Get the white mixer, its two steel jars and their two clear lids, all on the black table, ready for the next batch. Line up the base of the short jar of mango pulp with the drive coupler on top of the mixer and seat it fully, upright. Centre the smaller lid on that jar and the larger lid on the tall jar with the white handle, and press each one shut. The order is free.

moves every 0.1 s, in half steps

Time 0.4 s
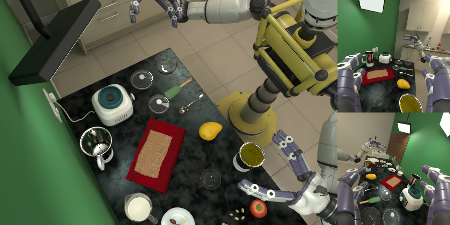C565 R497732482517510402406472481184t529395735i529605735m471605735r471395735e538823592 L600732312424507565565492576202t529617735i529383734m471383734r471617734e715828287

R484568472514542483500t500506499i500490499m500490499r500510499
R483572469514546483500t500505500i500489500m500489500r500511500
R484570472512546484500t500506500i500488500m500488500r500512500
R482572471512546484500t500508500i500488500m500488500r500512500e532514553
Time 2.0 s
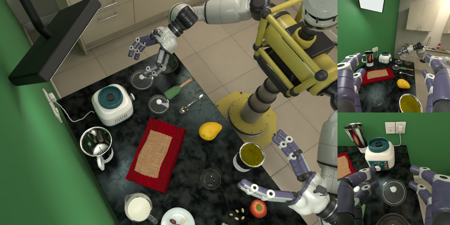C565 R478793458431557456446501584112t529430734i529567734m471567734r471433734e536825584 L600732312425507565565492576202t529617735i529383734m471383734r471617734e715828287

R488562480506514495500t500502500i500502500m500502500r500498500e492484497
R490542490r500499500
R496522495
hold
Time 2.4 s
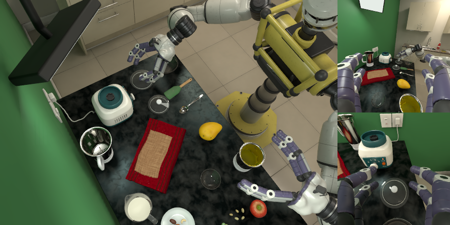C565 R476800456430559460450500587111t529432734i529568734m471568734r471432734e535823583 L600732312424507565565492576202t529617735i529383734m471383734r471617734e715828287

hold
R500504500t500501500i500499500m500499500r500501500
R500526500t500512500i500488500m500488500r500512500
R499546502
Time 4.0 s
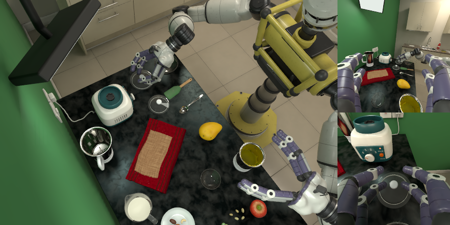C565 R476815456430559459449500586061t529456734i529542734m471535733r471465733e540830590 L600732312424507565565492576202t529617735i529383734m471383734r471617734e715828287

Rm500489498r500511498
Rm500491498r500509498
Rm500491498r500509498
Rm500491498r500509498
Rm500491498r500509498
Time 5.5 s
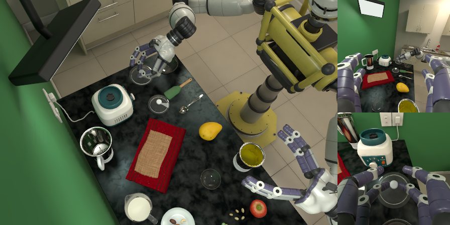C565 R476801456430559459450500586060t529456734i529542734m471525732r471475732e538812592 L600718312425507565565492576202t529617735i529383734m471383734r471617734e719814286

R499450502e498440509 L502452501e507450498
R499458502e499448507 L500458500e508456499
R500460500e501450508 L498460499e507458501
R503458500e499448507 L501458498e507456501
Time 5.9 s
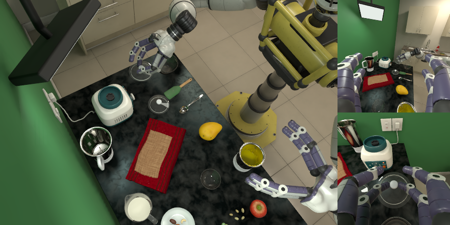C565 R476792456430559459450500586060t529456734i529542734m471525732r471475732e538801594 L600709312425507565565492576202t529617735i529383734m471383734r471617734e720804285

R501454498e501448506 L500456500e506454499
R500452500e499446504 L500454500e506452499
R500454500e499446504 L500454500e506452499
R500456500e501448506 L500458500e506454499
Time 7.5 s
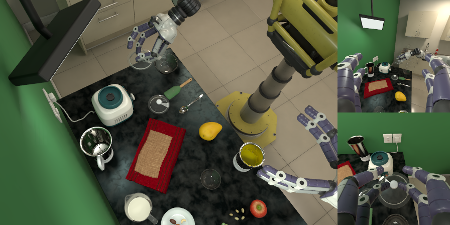C565 R476766456430559459450500586060t529456734i529542734m471525732r471475732e538767597 L600682312424507565565492576202t529617735i529383734m471383734r471617734e724774285

hold
R491496475
R481492450
R470490421500498500500
R463488408 L500500497
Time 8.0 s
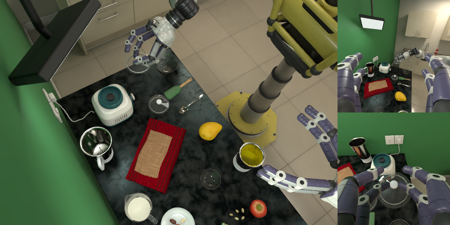C565 R473765448431559459449500586060t529456734i529542734m471526732r471475732e535766588 L600682312424507565565492576202t529617735i529383734m471383734r471617734e724774285

R457484393499494502500
R454482383499492502500
R453482378499490502500
R455482379498490503500
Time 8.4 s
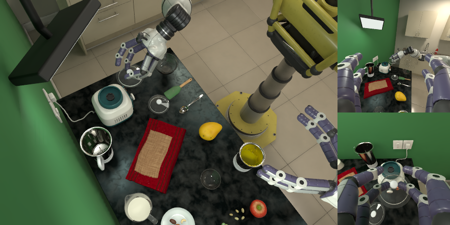C565 R464762425433560457445500584060t529456734i529542734m471525732r471475732e531763566 L600682312425507565565492576202t529617735i529383734m471383734r471617734e724773285

R453482375498488503500
R452484376498490503500
R450480375496490505500e503480396
R453482378495490504500
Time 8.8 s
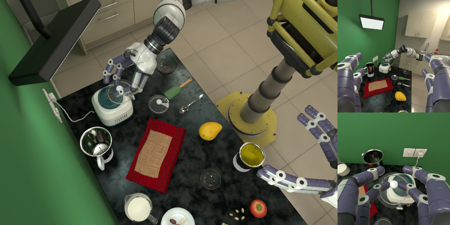C565 R454758398437561452440499580060t529456734i529542734m471525732r471475732e530756543 L600682312425507565565492576202t529617735i529383734m471383734r471617734e724773285

R454484380495490504500
R451484378496490505500
R454492380496490505500
R455498382495490506500
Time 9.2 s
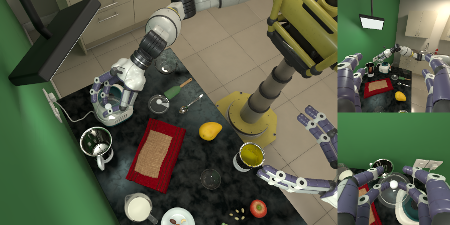C565 R444756373441561448434500575060t529456734i529542734m471525732r471475732e533747520 L600682312425507565565492576202t529617735i529383734m471383734r471617734e724773285

R458506394495492506500
R462510402495494506500
R467512419496496505500
R473510428496498505500
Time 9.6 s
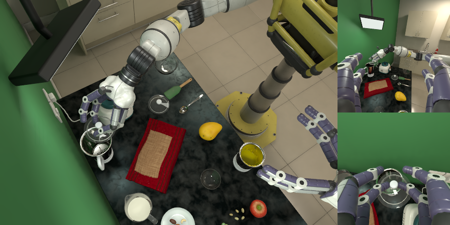C565 R437758352444561444430501571060t529456734i529542734m471525732r471475732e542737498 L600682312425507565565492576202t529617735i529383734m471383734r471617734e724773285

R475508440
R481508452
R490502474
hold
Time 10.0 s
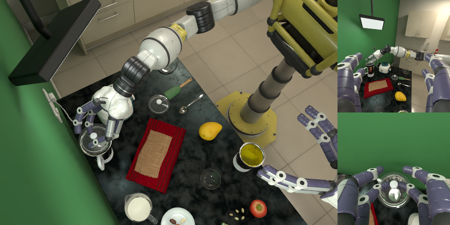C565 R433760342444560443429501571060t529456734i529542734m471525732r471475732e550729483 L600682312424507565565492576202t529617735i529383734m471383734r471617734e724773285

hold
hold
R498502499
hold
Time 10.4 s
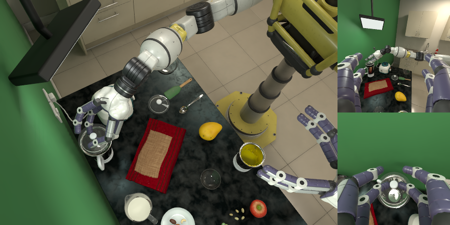C565 R433760342442559443430500571060t529456734i529542734m471525732r471475732e550730484 L600682312424507565565492576202t529617735i529383734m471383734r471617734e724774285

hold
R498504499
R498510499
R498512499
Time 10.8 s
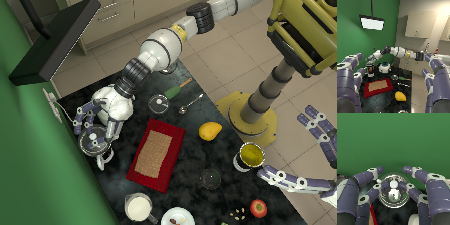C565 R432761342442559443430500571060t529456734i529542734m471525732r471475732e550731483 L600682312424507565565492576202t529617735i529383734m471383734r471617734e724774285

R500514500
R500516500
R500518500
R500518500
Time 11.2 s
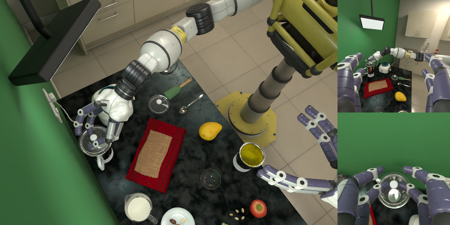C565 R432764342442559443430500571060t529456734i529542734m471525732r471475732e550733484 L600682312424507565565492576202t529617735i529383734m471383734r471617734e724774285

R500518500
R498518499
R498512499
R500506500
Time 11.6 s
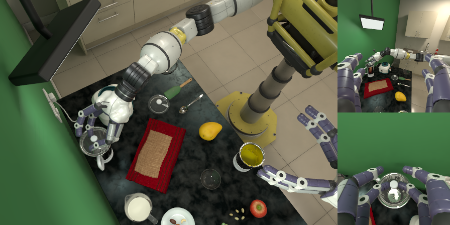C565 R432767342442559443430500571060t529456734i529542734m471525732r471475732e550734484 L600682312424507565565492576202t529617735i529383734m471383734r471617734e724774285

hold
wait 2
R498510499
R497514498
R495518496
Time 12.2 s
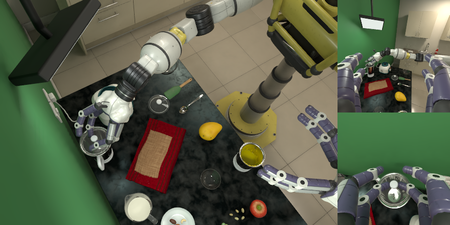C565 R432767342442559443430500571060t529456734i529542734m471525732r471475732e550734484 L600682312424507565565492576202t529617735i529383734m471383734r471617734e724774285

R495522496
hold
hold
R497514500
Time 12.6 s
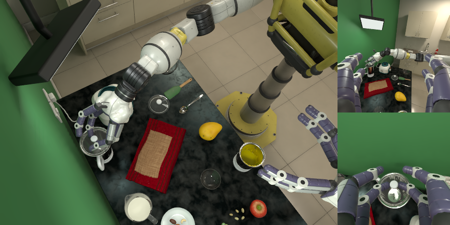C565 R432767342442559443430500571060t529456734i529542734m471526732r471475732e551734483 L600682312424507565565492576202t529617735i529383734m471383734r471617734e724774285

R499506502
R499500502
R500496500
R500492500
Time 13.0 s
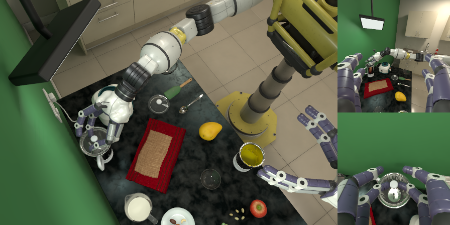C565 R432767342442559443430500571060t529456734i529542734m471526732r471475732e550734484 L600682312424507565565492576202t529617735i529383734m471383734r471617734e724774285

R500492500
hold
R502492501 L502500501
hold
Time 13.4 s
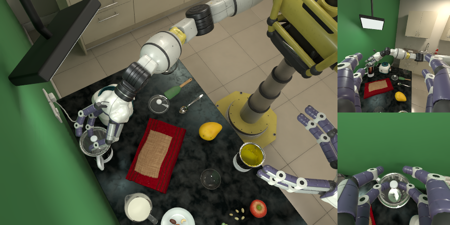C565 R432766342442559443430500571060t529456734i529542734m471525732r471474732e550734484 L600682312424507565565492576202t529617735i529383734m471383734r471617734e724774285

hold
hold
R501498506
R501500511e492518517
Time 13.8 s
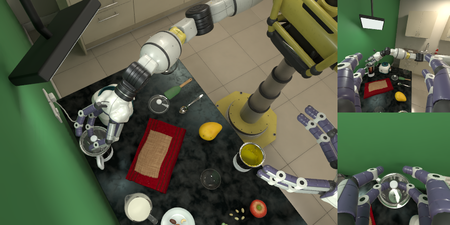C565 R432766342442559443430500571060t529456734i529542734m471525732r471474732e550734485 L600682312424507565565492576202t529617735i529383734m471383734r471617734e724774285

R502502514
R501500508
R502498504
hold
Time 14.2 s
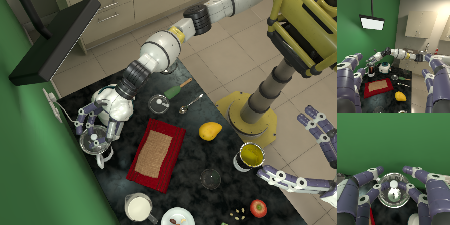C565 R432766344442559443430500571060t529456734i529542734m471525732r471475732e548737487 L600682312424507565565492576202t529617735i529383734m471383734r471617734e724774285

R500498503
hold
R502498501m500506499r500494499
Rm500505499r500495499
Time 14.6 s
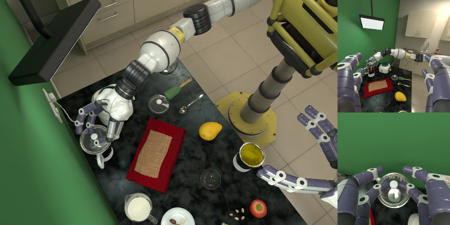C565 R432766345442559443430500571060t529456734i529542734m471526732r471474732e548737488 L600682312424507565565492576202t529617735i529383734m471383734r471617734e724774285

Rm500505499r500495499
R500502500m500508500r500492500
Rm500510502r500490502
Rm500512503r500488503
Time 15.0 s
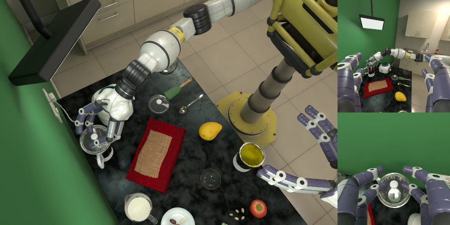C565 R432766345442559443430500571060t529456734i529542734m471536732r471464732e548737487 L600682312424507565565492576202t529617735i529383734m471383734r471617734e724774285

Rm500511503r500489503
hold
hold
hold
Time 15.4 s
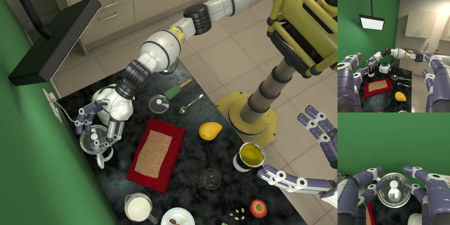C565 R432766345442559443430500571060t529456734i529542734m471546735r471454735e548737487 L600682312424507565565492576202t529617735i529383734m471383734r471617734e724774285

hold
R500486500t500487501i500515501m500511500r500489500
R503470500t500475501i500527501m500523500r500477500
R518442499t500466501i500536501m500532500r500468500
R538430500t500477500i500525500
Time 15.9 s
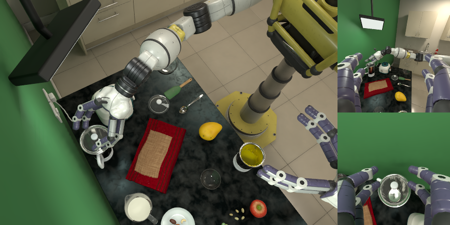C565 R434761345442559443430500571111t529431735i529567735m471568735r471432735e547735488 L600682312424507565565492576202t529617735i529383734m471383734r471617734e724774285

R572444498503498500500
R599476496504496498500
R622496493505492496500e482540539
R631502495508486493500e488536529
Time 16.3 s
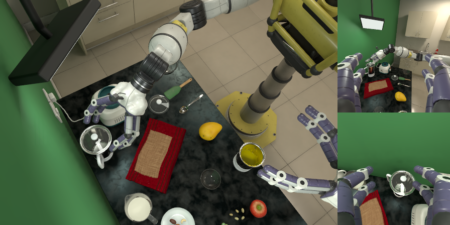C565 R452753344443559443429499570134t529420735i529580735m471580735r471420735e542739497 L600682312424507565565492576202t529617735i529383734m471383734r471617734e724774285

R639502494512482491500
R636504495513482490500
R639506491513482490500
R636508492513482490500e503504492
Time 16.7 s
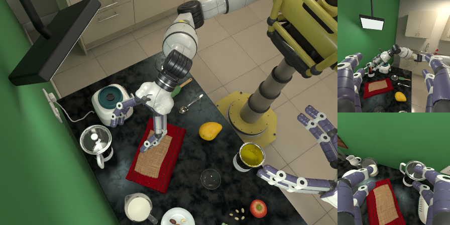C565 R481754344451564441421497562135t529420735i529580735m471580735r471420735e541744501 L600682312424507565565492576202t529617735i529383734m471383734r471617734e724774285

R639510491513482490500e507506488
R636512492513482490500e510506480
R636514492515484491500
R639514491516482489500
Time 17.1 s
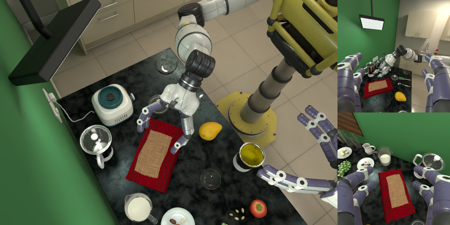C565 R509756343460570441415496552135t529420735i529580735m471580735r471420735e542747499 L600682312424507565565492576202t529617735i529383734m471383734r471617734e724774285

R637512490515482491500
R640514490513482490500e520502465
R640514490513484490500e525504458
R640516490515484491500e527500455
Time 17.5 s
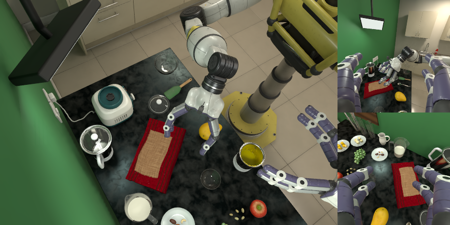C565 R537759342470576443409496542135t529420735i529580735m471580735r471420735e545747494 L600682312424507565565492576202t529617735i529383734m471383734r471617734e724774285

R640512490515482491500e528494454
R640514490515482491500e531498453
R640512490512482491500
R640514490513484493500
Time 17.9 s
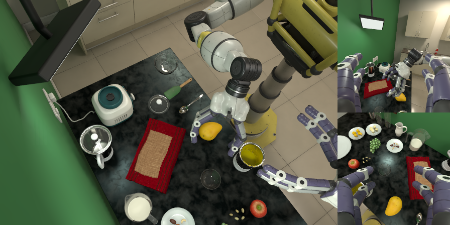C565 R566762340480582446405497531135t529420735i529580735m471580735r471420735e551747485 L600682312424507565565492576202t529617735i529383734m471383734r471617734e724774285

R637514490513484493500e540494445
R641516491513482493500e545498442
R633526492512484491500e544508450
R626534492509486492500e532492462
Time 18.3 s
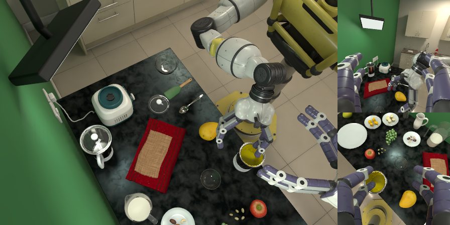C565 R594766339488586451402498520135t529420735i529580735m471580735r471420735e559747475 L600682312425507565565492576202t529617735i529383734m471383734r471617734e724774285

R605544493506492495500e520484475
R582552496
R564560496
R544560499
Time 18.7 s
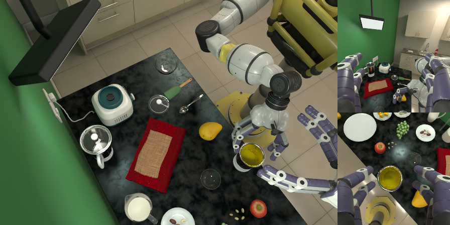C565 R613776338490588453402499518135t529420735i529580735m471580735r471420735e563747470 L600682312424507565565492576202t529617735i529383734m471383734r471617734e724774285

R523540500
R510518500
hold
hold
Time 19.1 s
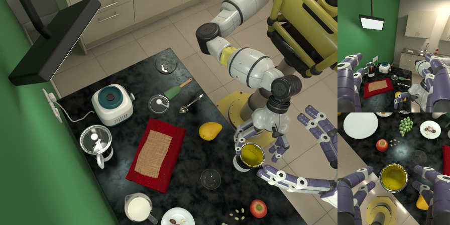C565 R616781338491588453401499517135t529420735i529580735m471580735r471420735e564750471 L600682312424507565565492576202t529617735i529383734m471383734r471617734e724774285

R500522500t500505500i500498500m500498500r500502500
R500546500t500506500i500495500m500495500r500504500
R500566500r500504500e500542513
R498566499i500496500m500496500r500505500e502546514
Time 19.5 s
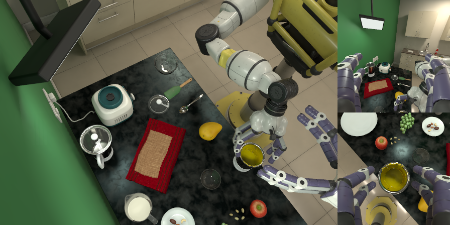C565 R616789338492588453401500517126t529425735i529576735m471576735r471423735e564754472 L600682312424507565565492576202t529617735i529383734m471383734r471617734e724774285

R500562500
R499552502t500497500i500498500m500498500r500502500
R499542502t500503500i500491500m500491500r500508500
R500534500t500499500i500498500m500498500r500502500
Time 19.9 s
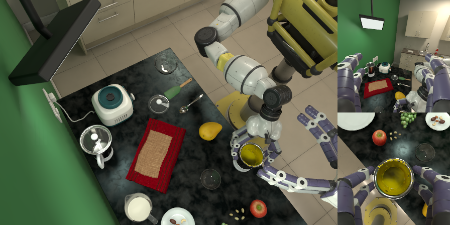C565 R615800338492588453401500517122t529425735i529572735m471572735r471427735e564761474 L600682312424507565565492576202t529617735i529383734m471383734r471617734e724774285

R502518501t500506500i500493500m500493500r500508500
R502506501t500500499i500504500m500504500r500496500
hold
Rt500498500
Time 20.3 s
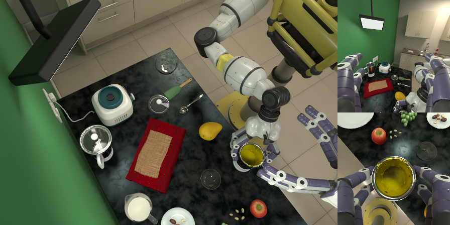C565 R616803338492588453401500517119t529427734i529572735m471572735r471428735e564762475 L600682312424507565565492576202t529617735i529383734m471383734r471617734e724774285

Rt500507501i500493500m500493500r500507500
Rt500513501i500488500m500488500r500512500
Rt500512500i500488500m500488500r500512500
Rt500512500i500488500m500488500r500512500
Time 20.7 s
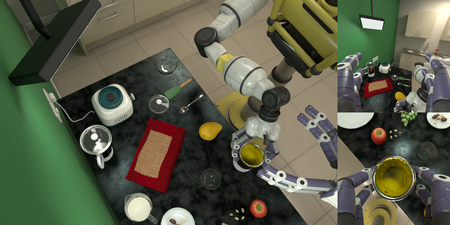C565 R616803338492588453401500517100t529437735i529562735m471563735r471437735e564762475 L600682312424507565565492576202t529617735i529383734m471383734r471617734e724774285

Rt500498500i500488500m500488500r500512500
Rt500501499i500498499m500498499r500502499
Rt500510498i500488498m500490498r500510498
Rt500521497i500478496m500480496r500520496
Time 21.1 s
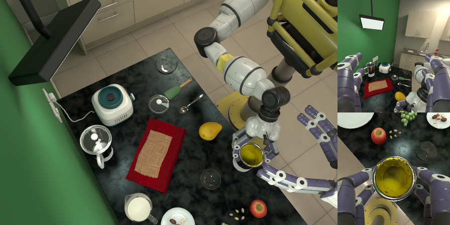C565 R615803338492588453401500517093t529439734i529558734m471556734r471445734e564762475 L600682312424507565565492576202t529617735i529383734m471383734r471617734e724774285

Rt500522496i500471494m500474494r500526494
Ri500470494m500473495r500524495
Rt500517497i500469493m500473494
Rm500472494
Rt500515498
